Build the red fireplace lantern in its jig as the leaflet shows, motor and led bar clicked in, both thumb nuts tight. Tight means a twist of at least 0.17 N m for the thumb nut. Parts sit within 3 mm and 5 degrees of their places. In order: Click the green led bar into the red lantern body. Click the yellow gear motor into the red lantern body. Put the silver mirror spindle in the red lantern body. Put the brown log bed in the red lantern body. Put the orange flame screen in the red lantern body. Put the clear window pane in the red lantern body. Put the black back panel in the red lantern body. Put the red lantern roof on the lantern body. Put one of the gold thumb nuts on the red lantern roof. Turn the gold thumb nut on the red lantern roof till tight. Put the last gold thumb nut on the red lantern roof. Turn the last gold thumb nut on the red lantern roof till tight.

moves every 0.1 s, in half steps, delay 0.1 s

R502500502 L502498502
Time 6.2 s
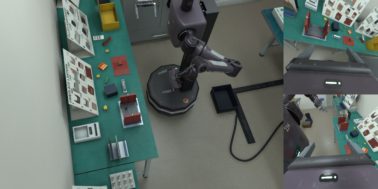C563 R519845570511548413401499487110e522865681 L540867458430570513480464591110e651850476

R502496502 L502496502
R502486502e500488500 L502486502e500488500
R502474502e502476500 L502476502e500474500
R502466502e502466500 L502466502e500464500
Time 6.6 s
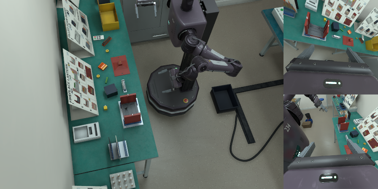C563 R518842570511548413401500487110e521864681 L540865458430570513480464591110e651849476

R502458502e500458500 L502456502e500458500
R502448502e496450499 L502446502e499452496
R502446502e494450499 L502446502e497452496
R502452502e496456499 L502454502e499458496
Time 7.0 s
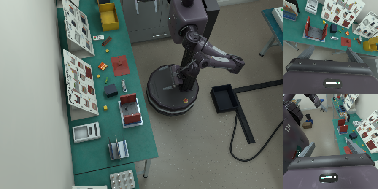C563 R519832570511548413401499487110e521855681 L540854458430570513480464591110e651840476

R502458502e498460500 L500458502e500462498
R502466502e502466500 L500464502e500466498
R502464502e502464500 L502462502e500464500
R502458502e500460500 L502458502e500460500
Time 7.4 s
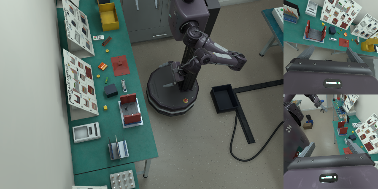C563 R519823570511548413401500487110e521846681 L540846458430570513480464591110e651831475

R503458504e500460500 L502458502e500460500
R502460502e500462500 L502458502e500460500
R502464502e502464500 L502462502e500462500
R502460502e502462500 L502462502e500460500
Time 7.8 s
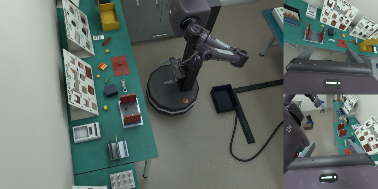C563 R519814570511548413401500487110e521837681 L540836458430570513480464591110e651822475

R502456502e500456500 L502456502e500456500
R502456502e500456500 L502456502e500456500
R502458502e500458502 L502456502e500458500
R502462502e500464500 L502460502e500462500
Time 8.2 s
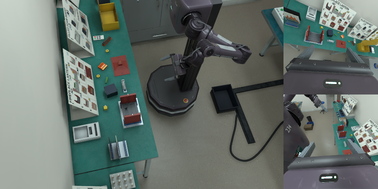C563 R519805570511548413401499487110e521827681 L540827458430570513480464591110e651813475

R503470504e506470501 L502470502e500466502
R502482502e509480502 L502482502e501476504
R502494502
hold
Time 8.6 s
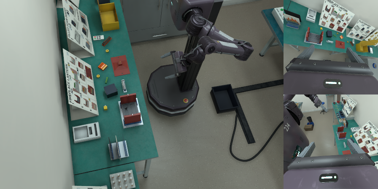C563 R518800570511548413401500487110e522820681 L540822458430570513480464591110e651805476

hold
hold
hold
B501503502
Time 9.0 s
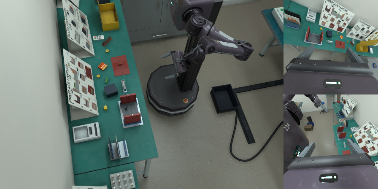C563 R518800570511548413401500487110e522820681 L540822458430570513480464591110e651806476

B505509506
B510517511
B514525517
B517533522
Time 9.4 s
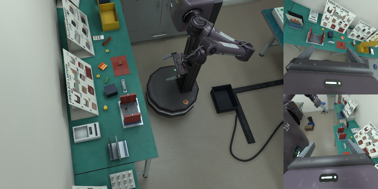C563 R517800565513548413401499485110e518820676 L541821453430570510478465591110e651805473

B520539527
B523545530
B526550534
B528554536
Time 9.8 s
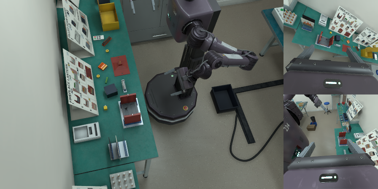C563 R512800536521548415403500476110e505820651 L546822427429570505470464589110e654805459

B529556538
B530558540
B530559540
B529559540
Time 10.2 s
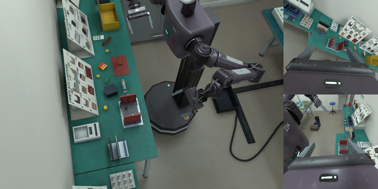C563 R509800499531548418407500464110e489820613 L556822395429570496460464584110e660806440

B528557538
B528554536
B526550534
B523545531
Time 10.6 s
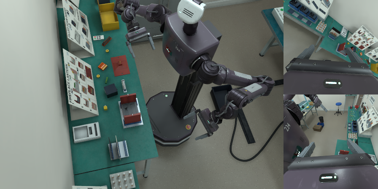C563 R512800462540549422411499454110e478820572 L571822364430570488450464579110e668806421

B520539526
B517532522
B514525517
B510517512
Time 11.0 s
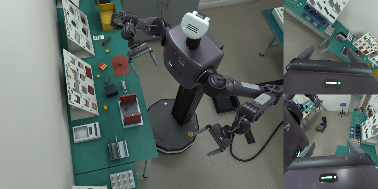C563 R516800438546549426415500447110e473821543 L582822345431570483444464575110e675806409

B505509507
hold
hold
hold
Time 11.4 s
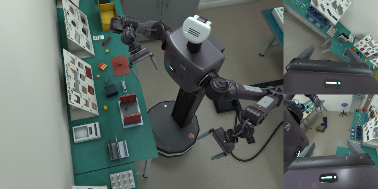C563 R517800433548549427416500445110e472821535 L585822341431570481443464574110e677806406

hold
hold
R484520503512504510460e501460526
R466540512524510522460e499426541
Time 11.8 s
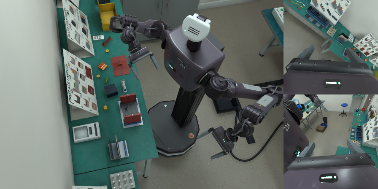C563 R516800434547550427416499446110e472820535 L584822341431570481443464574110e677805405

R453552521532514529460e488422510
R444560525536514532460e478432480
R444558525536514532460e484434481
R447552520532514529462e494426499
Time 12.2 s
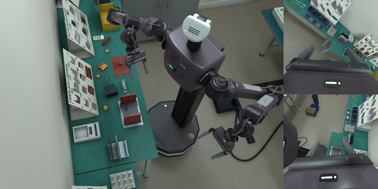C563 R505813437526575439412493453070e470805537 L585822342431570481443464574110e677806405

R451550519527514526500e508424509
R451550521525514526500e509428504
R447552524525516528500e507430495
R445554524526516530500e506430487
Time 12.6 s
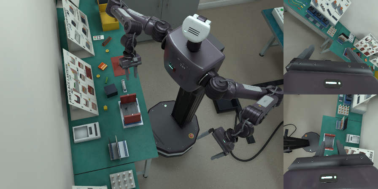C563 R493824441504589455409484461037e470789538 L584822341431570481443464574110e677806405

R438560526524518528500e503448485
R428568528520518523500e500474488
R424576530515518517500e501492494
R427580532513518516500e500494500
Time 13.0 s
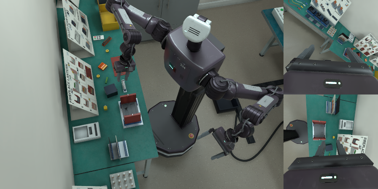C563 R478839446482594472409473469037e471778536 L585822341431570481443464574110e677806405

R432580537508518511500e507494505
R438580538505516507500e503514516
R444582541503516504500e502532520
R451586546502516502500
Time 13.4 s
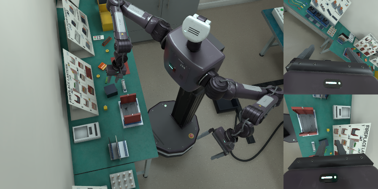C563 R463857454472594481407468479037e472778537 L584822341431570481443464574110e677806405

R456588549502516502500
R461590552502516502500
R468588557502516500500
R476588559499514496500
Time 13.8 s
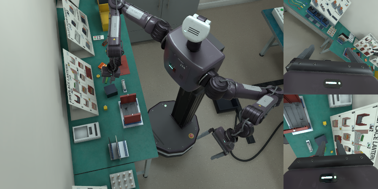C563 R453876465469594487406468490037e473787543 L584822341431570481443464574110e677806405

R483588562499514494500e526546542
R487586563497514492500e530540539
R492586565494514487500e532530539
R496584564490512481500
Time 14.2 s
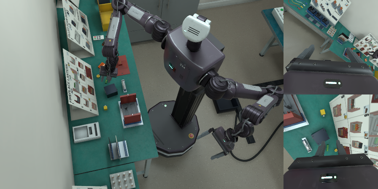C563 R449896478473596489404473501037e478796551 L584822341431570481443464574110e677805406

R497584564490512479500
R497584564492512479500
R497582562494510479500
R496576558495510483500
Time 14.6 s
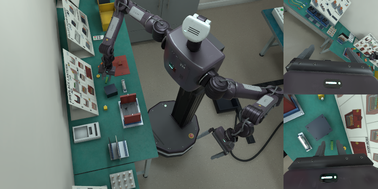C563 R448916492488598485401490512037e482800556 L584822342431570481443464574110e677806405

R499560547495510487500e494518491
R500542535498508490500e494516491
R502522520499504494500e497510494
R501506508
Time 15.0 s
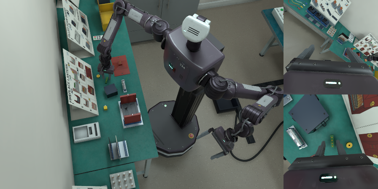C563 R447928502497599483402500518037e480804554 L584822342431570481443464574110e677806405

hold
hold
hold
hold
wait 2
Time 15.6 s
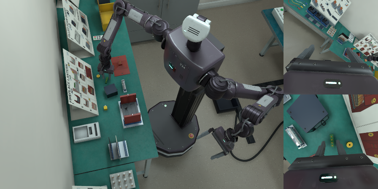C563 R447928502497598483402500518037e480804553 L584822341431570481443464574110e677806405

R500514502
R496530503500498500500
R496534503
R498530500
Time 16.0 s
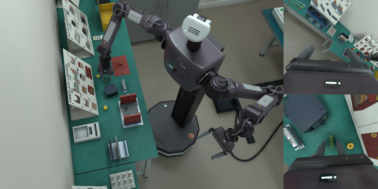C563 R446933502497598483401500517037e479805551 L584822342431570481443464574110e677806405

R502516500
hold
hold
R502498502
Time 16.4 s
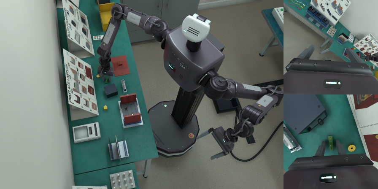C563 R446936502497598483401500517037e477807549 L584822341431570481443464574110e677806405

R502500502500500500464
hold
hold
hold
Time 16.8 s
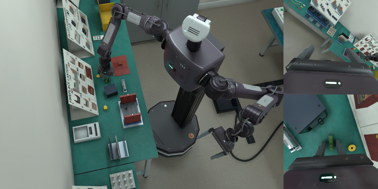C563 R446936502497598483401500517028e477807549 L584822341431570481443464574110e677806405

R502498500
hold
hold
hold
R500482500501498506500
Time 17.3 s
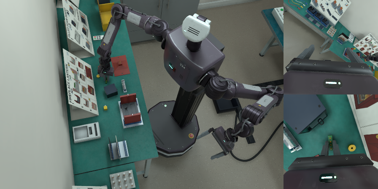C563 R446936502497598483401500517013e477807549 L584822342431570481443464574110e677806405

R501464496504498511500
R510444478508496521500
R523428457512494530500
R527420446512494530500
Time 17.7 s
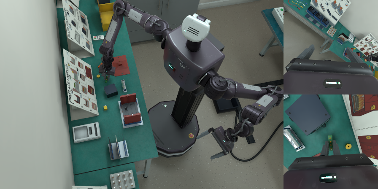C563 R447927499486598487402488514013e480804553 L584822342431570481443464574110e677806405

R530420440507494525500
R531422437501492518500
R533424437500488512500
R539430434497486507500
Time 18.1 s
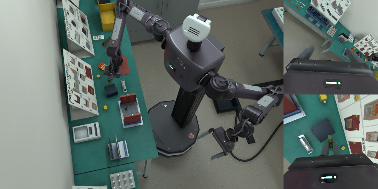C563 R454909485469595489405470508013e483802556 L584822341431570481443464574110e677805405

R543436427494486501500
R548448420493486497500e461492456
R551460415495486495500
R553472411495486493500
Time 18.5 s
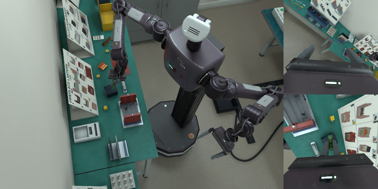C563 R464896468470594482405469498013e478801551 L584822342431570481443464574110e677806405

R556484408495486487500
R559496410498486480500
R561504413503486473500
R558512420505486473500
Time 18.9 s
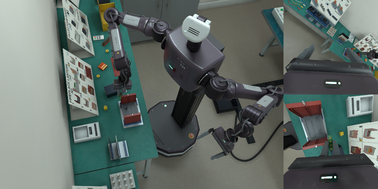C563 R476893447484596478402481488013e467801532 L584822341431570481443464574110e677806405

R552514427508488476500e476506405
R539512446507492482500e486502423
R526508465504494487500
R514504485
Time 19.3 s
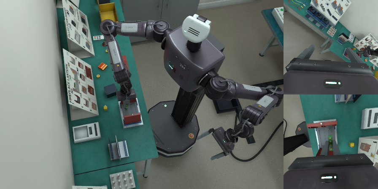C563 R486896433502599483402498480013e462803511 L584822341431570481443464574110e677806406

hold
hold
hold
hold
